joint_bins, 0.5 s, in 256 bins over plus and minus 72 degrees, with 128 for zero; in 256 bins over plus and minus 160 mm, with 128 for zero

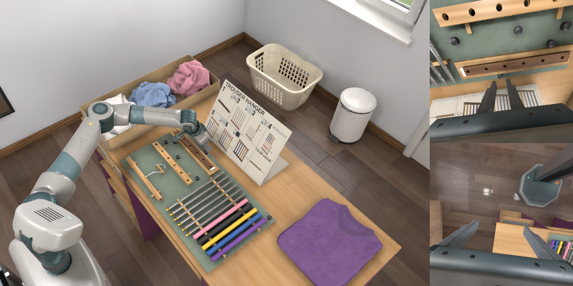R joints 31 109 -9 125 -63 98 -150, 332 -505 312, 0 0 -100, 0 100 0, 128. L joints 90 42 -100 79 79 -64 41, 786 331 63, 34 0 -94, 0 100 0, 28. Torso joints 659. Base. Camera 143 -552 1442, 39 49 -78, 79 -62 0

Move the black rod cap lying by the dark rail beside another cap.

128 128 128 128 128 128 128 255 126 127 128 127 127 130 128 55 128 128 128 128
